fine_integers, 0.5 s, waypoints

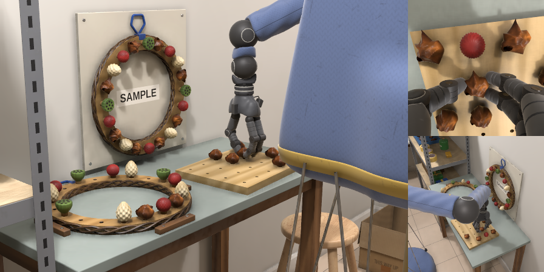R 657 -379 50, -3 0 -100, -99 10 3, 29, tips 0 -27 176, 15 24 178, -15 25 178. Base. Camera -429 1027 546, 65 -72 -25, -75 -67 0
65708,-37877,4971,20959,-23147,-349,2871,0,-2653,17612,1517,2428,17773,-1517,2508,17759,0,0,0

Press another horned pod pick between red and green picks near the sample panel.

65708,-37877,8471,20921,-23099,-386,1371,0,-1175,17120,1517,1228,17473,-1517,1433,17476,13,33,2
